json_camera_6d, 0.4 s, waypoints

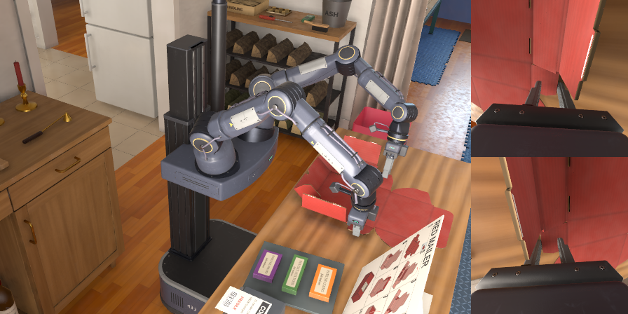R 375 213 1442, 10 66 74, 47 -69 55, 33. L 538 57 1688, -17 93 32, 45 -21 87, 33. Base. Camera 990, 3 -83 -55
{"right": {"position": [0.375, 0.213, 1.442], "rotation": [-0.875, -0.295, 0.384, 0.474, -0.689, 0.548], "gripper": 0.033}, "left": {"position": [0.538, 0.057, 1.688], "rotation": [-0.876, -0.292, 0.384, 0.450, -0.210, 0.868], "gripper": 0.033}, "base": [0.000, 0.000, 0.000]}

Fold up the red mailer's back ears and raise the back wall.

{"right": {"position": [0.393, 0.168, 1.444], "rotation": [-0.863, -0.401, 0.307, 0.498, -0.774, 0.390], "gripper": 0.030}, "left": {"position": [0.525, 0.040, 1.645], "rotation": [-0.862, -0.401, 0.309, 0.365, -0.069, 0.928], "gripper": 0.030}, "base": [0.000, 0.000, 0.000]}
